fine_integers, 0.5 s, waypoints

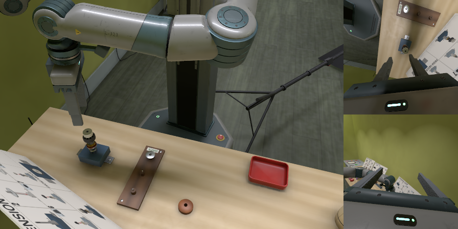R 520 -172 1388, 69 72 -7, 72 -69 0, 128. L 615 -5 964, 1 -8 -100, 85 52 -3, 60. Camera 989 467 1463, -64 -34 -69, -45 89 -2
52018,-17214,138836,-18188,-7678,-16899,12800,61496,-453,96360,15092,26977,-967,6004

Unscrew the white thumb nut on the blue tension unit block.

51998,-17215,138838,-18184,-7692,-16907,12800,62715,1580,94953,19560,24591,44,6004
